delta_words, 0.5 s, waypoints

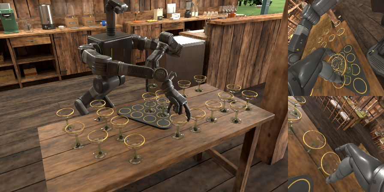R 164 553 924, 0 100 0, 78 0 -62, 96, tips 15 -12 123, 23 101 126, 6 106 126, -10 40 66, -21 39 59. L 44 439 1269, 1 100 1, 76 -1 66, 78, tips 15 -2 125, 24 -97 126, 6 -95 126, -10 -42 56, -22 -42 51. Base. Camera 1423, -1 43 90, 100 2 0

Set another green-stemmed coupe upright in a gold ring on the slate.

R right 0 tipaway 0t500499500i500504498m500500500r500500500l500500499 L left 17 down 4 near 2 cw 4 close 15t502461497i498521501m500523497r500500500l501500500 B500500500
